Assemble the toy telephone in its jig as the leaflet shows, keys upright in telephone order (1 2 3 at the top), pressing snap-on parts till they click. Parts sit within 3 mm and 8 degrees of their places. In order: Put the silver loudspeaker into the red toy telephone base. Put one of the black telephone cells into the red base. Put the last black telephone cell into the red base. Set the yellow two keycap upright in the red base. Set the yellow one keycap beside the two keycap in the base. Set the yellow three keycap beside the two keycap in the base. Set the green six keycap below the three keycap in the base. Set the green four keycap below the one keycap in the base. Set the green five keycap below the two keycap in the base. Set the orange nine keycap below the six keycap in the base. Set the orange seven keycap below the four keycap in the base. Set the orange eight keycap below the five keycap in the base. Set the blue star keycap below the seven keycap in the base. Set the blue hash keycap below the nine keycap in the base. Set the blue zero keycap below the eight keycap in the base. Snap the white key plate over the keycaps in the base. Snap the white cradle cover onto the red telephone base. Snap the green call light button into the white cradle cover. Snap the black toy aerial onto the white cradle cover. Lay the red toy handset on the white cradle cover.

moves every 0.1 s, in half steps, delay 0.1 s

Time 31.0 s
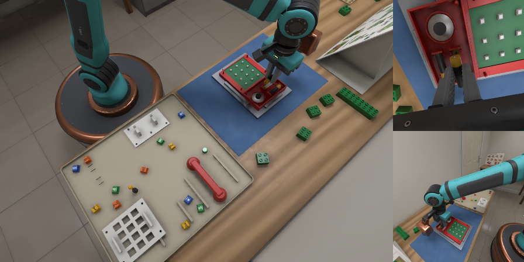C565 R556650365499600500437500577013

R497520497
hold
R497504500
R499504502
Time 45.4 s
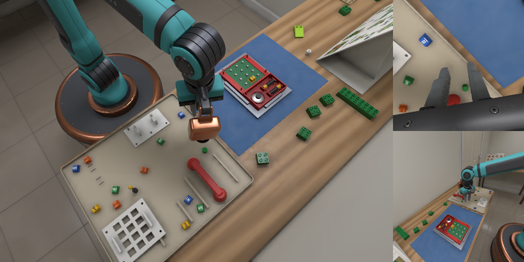C565 R497642328501600500599499512027

R363498380498552502500
R362498380498550502500
R361498379498550502500
R362500379498550502500
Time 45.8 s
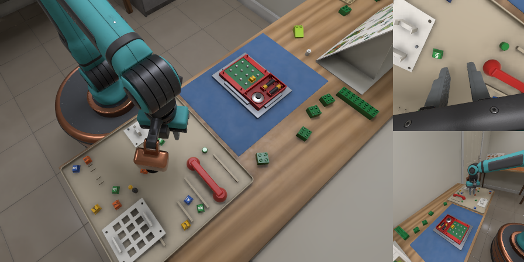C565 R476642310501600501599499485027

R363500379498550502500
R363500380499548502500
R362500380499546503500
R364504381499544503500
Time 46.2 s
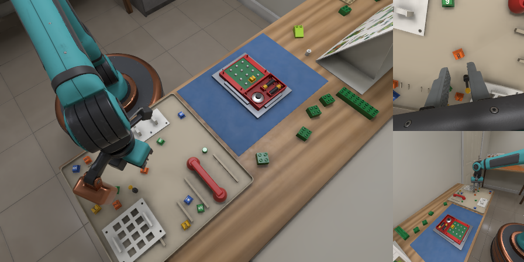C565 R455642291501600501591500459027

R370510385498540501500
R388524402498536501500
R407540420498530501500
R439546448498522501500
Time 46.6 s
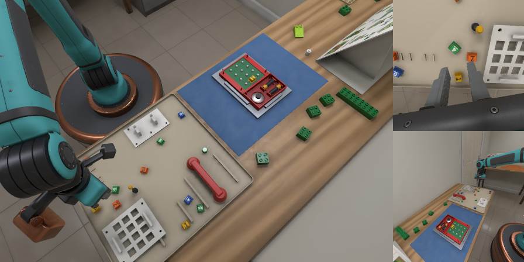C565 R436643273501600501580500440027

R462546469498516501500
R483532486
R492518497
hold
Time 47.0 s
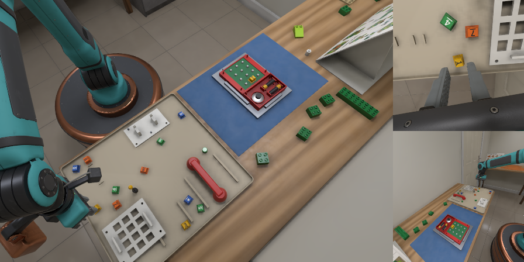C565 R428650266501600500573500432027

hold
hold
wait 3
R504496504
hold
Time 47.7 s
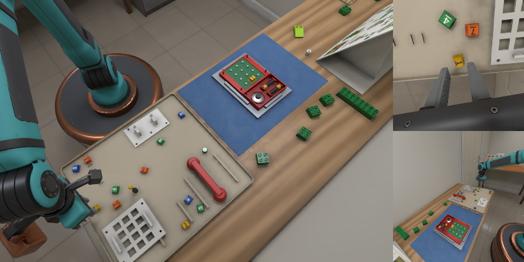C565 R427651266500600500573500431027

hold
hold
R500498503
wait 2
R499512501
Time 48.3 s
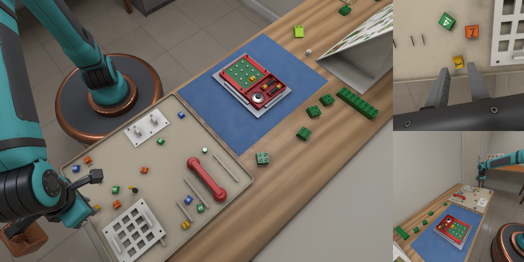C565 R428651266500600500573500431027

R497528500
R497538500
R499538501
R498530504
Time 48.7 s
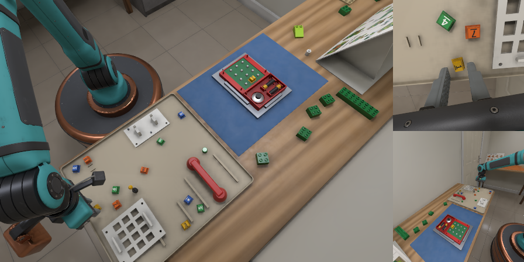C565 R428656266500600500573500431027

R500520503499500501500
R500510503
hold
hold
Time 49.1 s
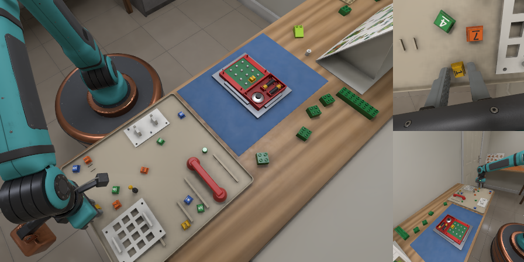C565 R428659266500600500573500432027

hold
R499498501500500500473
hold
hold
R500500503
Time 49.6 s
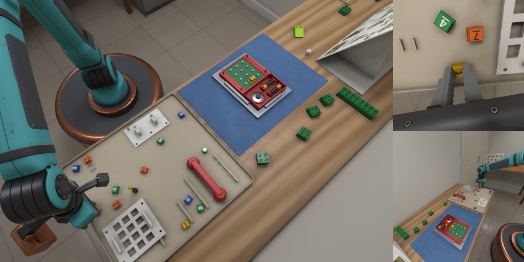C565 R428659266500600500573500431014

hold
hold
R500494503
R500470503
R503440506
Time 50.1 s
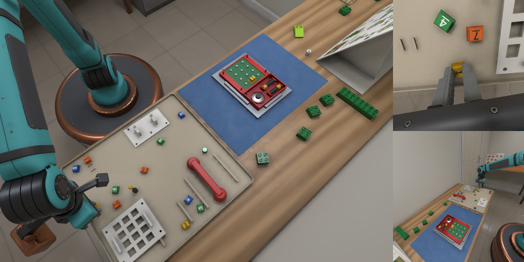C565 R427659266500600500573500431014

R521410522
R545400542
R578418572500502500500
R602442594
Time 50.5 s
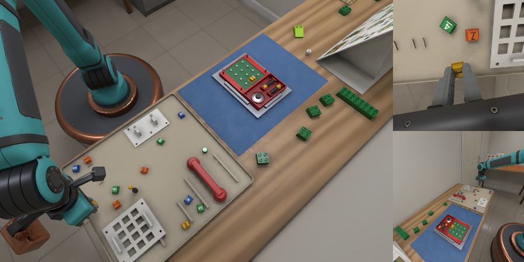C565 R430649268500600500573500432014

R617470609501504499500
R625486616501504499500
R626494617501504499500
R629498618501504499500
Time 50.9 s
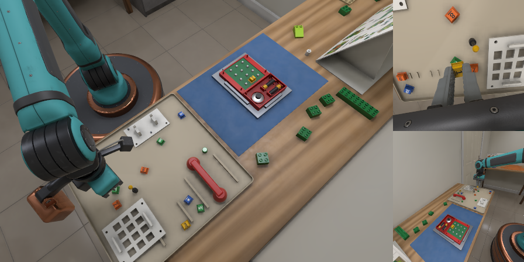C565 R447642283499600499572500430014

R631498618501504499500
R630498619501504499500
R629498620501504499500
R630498619501504499500
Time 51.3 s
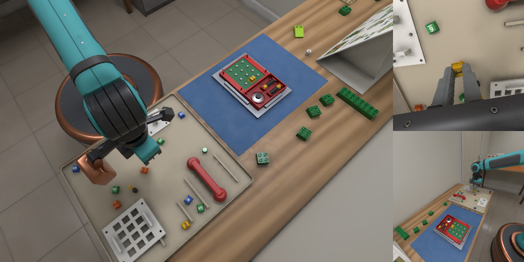C565 R467642301499600500570500429014

R630498618501504499500
R630500619501504499500
R629500617501504499500
R628500618501504499500
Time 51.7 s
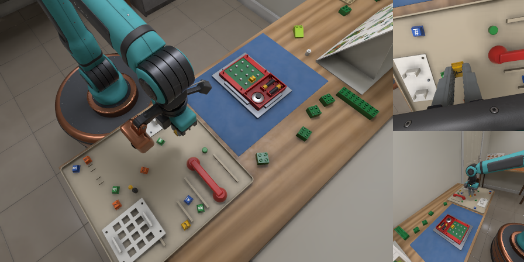C565 R487642318499600500569500427014

R629498617501504499500
R630498619501506499500
R630498618
R630500619501504499500
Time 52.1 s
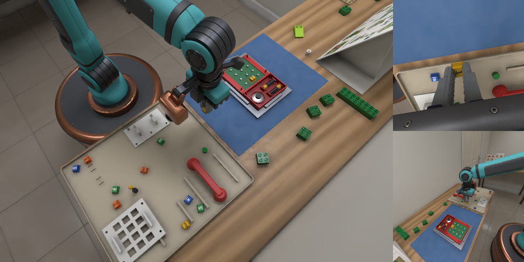C565 R506642336499600500567500426014

R630500619501504498500
R629500617501504498500
R626502614501504498500
R622508609
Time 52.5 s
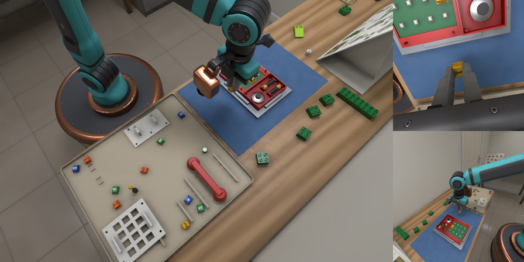C565 R526642354499600499565500424014

R606518597501502498500
R588528582501502498500
R560534556
R537536533501502498500
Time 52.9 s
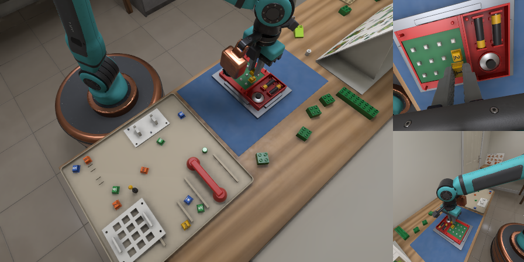C565 R544644370499600499564500423014

R517526517
hold
hold
hold
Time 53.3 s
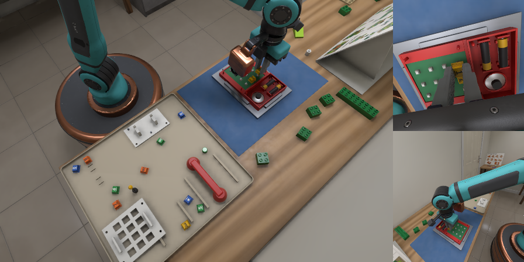C565 R549649374500600500563500423014

hold
hold
hold
R495498496
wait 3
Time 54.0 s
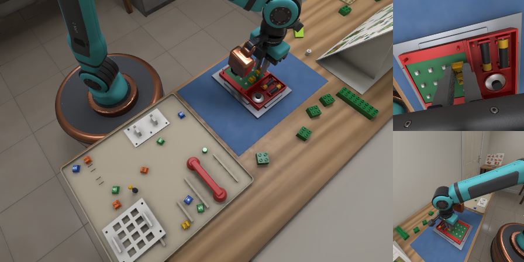C565 R549649374500600500563500423014

hold
R497504500
R497512500
R497518500
R496520499
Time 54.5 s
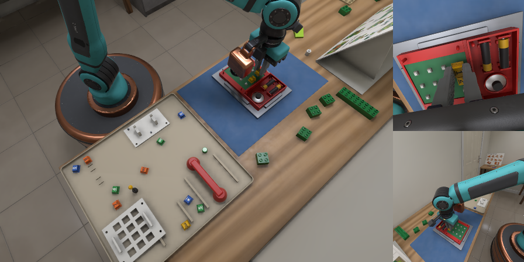C565 R549650374500600500563500422014

R496518499
R497514500
R497510500
R497508497
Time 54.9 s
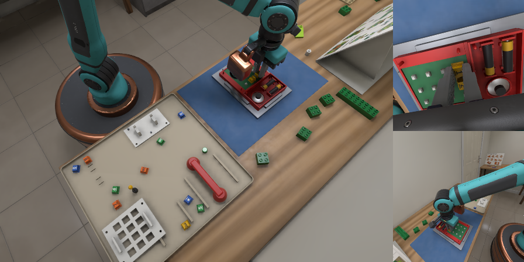C565 R549653374500600500563500423014

R497504497
hold
hold
R497502497499500502510
R496502499499500502503
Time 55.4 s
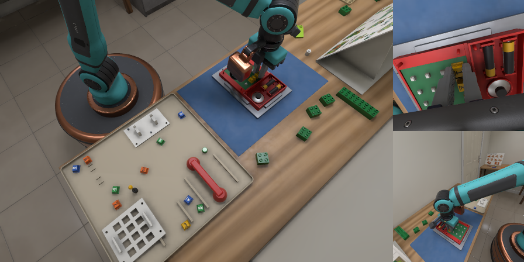C565 R549654374500600500563500423014

hold
R496502499500500500500
R497498500
hold
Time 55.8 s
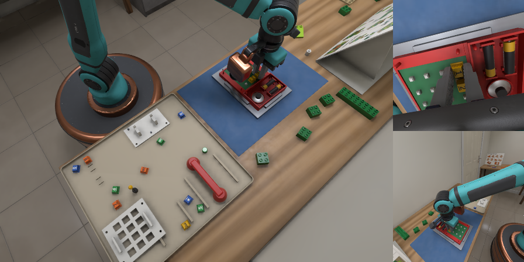C565 R548654374499600500563500423017

hold
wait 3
R498478499
R495462493
R477452465
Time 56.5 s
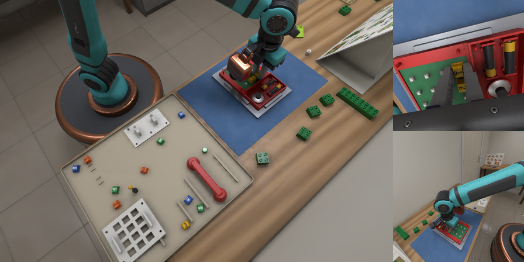C565 R548654374500600500563500423017

R452454430500502500500
R428468392
R414480368500504500510
R406490355
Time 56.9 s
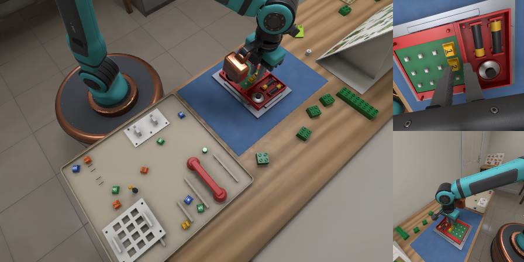C565 R543648366500600500563500422017

R404494348500504500500
R404498345
R404498343499504502500
R408498342497504500500
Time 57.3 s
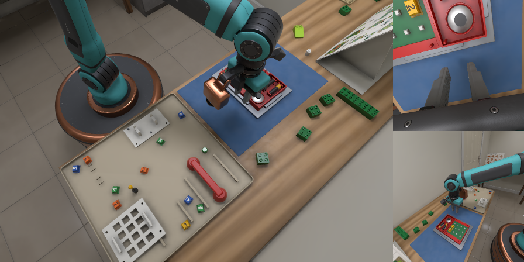C565 R529646343500600501561501421027

R411498340497504500500
R414498339497504500500
R417500337499504502500
R421500336499504502500
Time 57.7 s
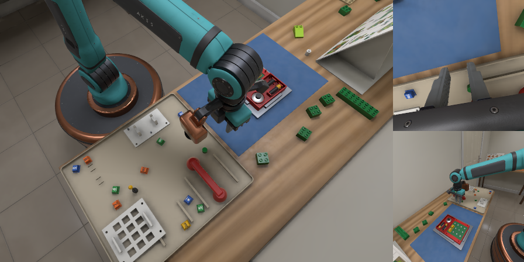C565 R516646319500600501560500420027

R424498334497504500500
R428498334497504500500
R432498332497504500500
R434500335500504500500
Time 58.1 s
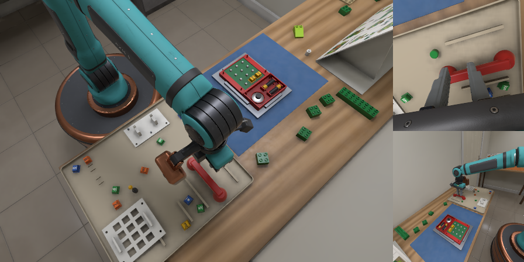C565 R504646293500600500558500419027

R436504337500504500500
R443508355
R450514375497504501500
R463522409
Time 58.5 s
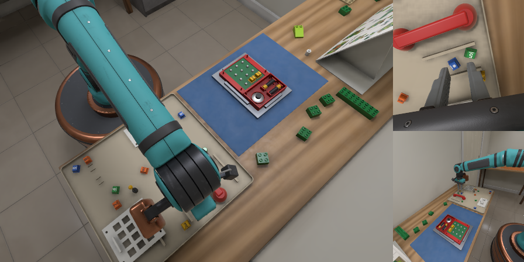C565 R494647268500600501557501418027

R476526440
R488520468
hold
hold
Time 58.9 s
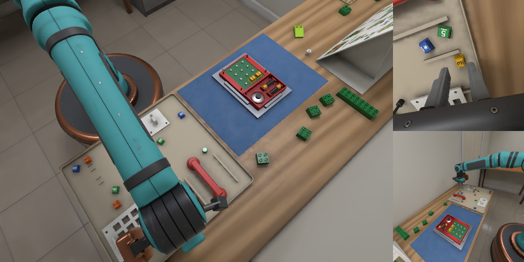C565 R489651256500600500556500417027

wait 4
R499496504
R501496506
hold
hold
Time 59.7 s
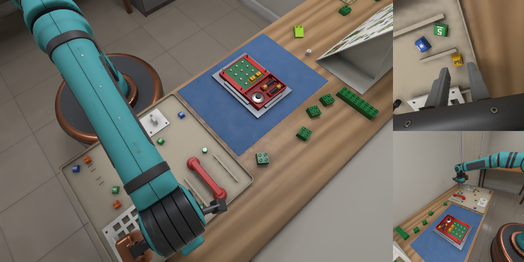C565 R489651256500600500556500417027

hold
hold
R498512503
R496528502500502500500
R494538501
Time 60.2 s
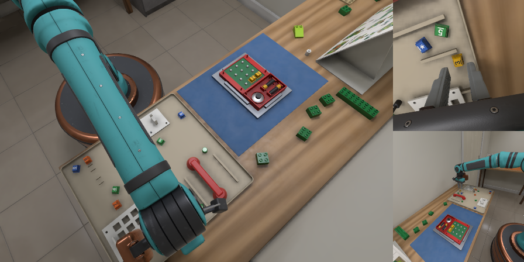C565 R489652256500600500556500417027

R496538502
R497528501
R499520502
hold
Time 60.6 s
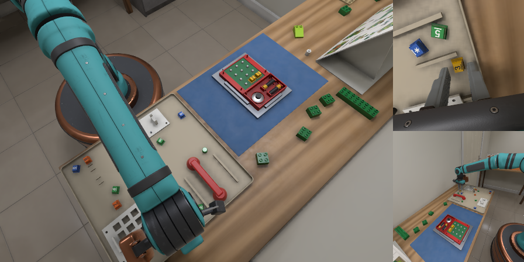C565 R489658256500600500555500416027

hold
hold
hold
R501498503500500500473
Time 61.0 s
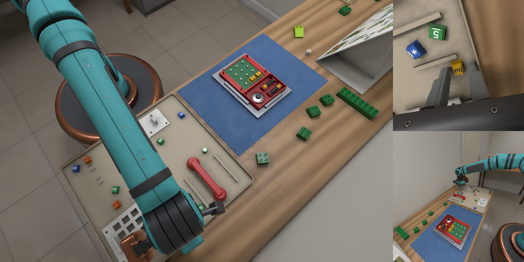C565 R489659256500600500555500416027

hold
hold
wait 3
R499494502
R499478502
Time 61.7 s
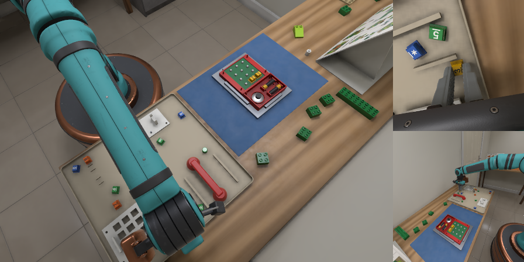C565 R489659256500600500555500416014

R501458506500496500500
R508434524500476500500
R520418549500450500500
R535426583500426500500
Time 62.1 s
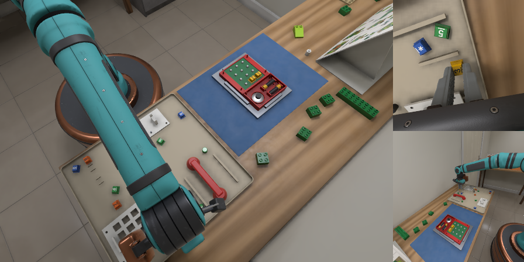C565 R489654257500600500559500420014

R548444610500410500500
R556468626500402500500
R557482631500398500500
R556492630502396499500
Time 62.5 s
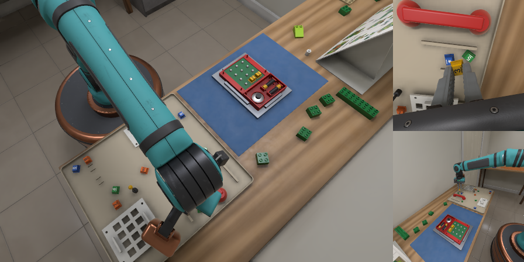C565 R497645273499600500589500455014

R555496627502396499500
R553498625502396499500
R552498621500396498500
R551496619500398498500
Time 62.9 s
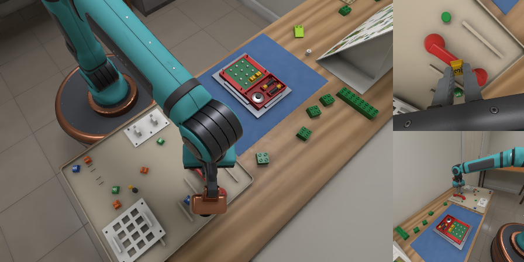C565 R505645292499600500600501510014

R551498618500398498500
R551498617502398501500
R551498617502396501500
R550498617503396499500
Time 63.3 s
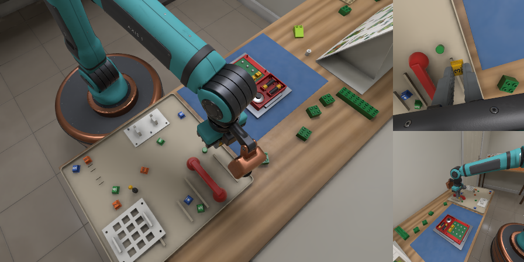C565 R513645310500600499579501561014

R550496619501396499500
R550496620502396499500
R553496621502396499500
R553498623502398499500
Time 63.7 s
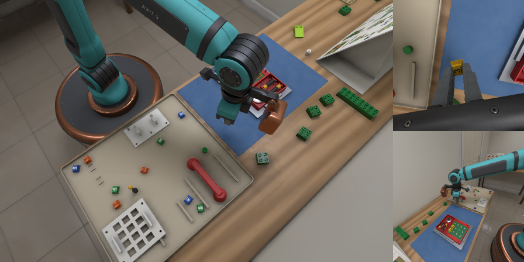C565 R521645328500600499535501594014

R555500626502398499500
R557500629502398500500
R557500632502400500500
R552504622502410500500
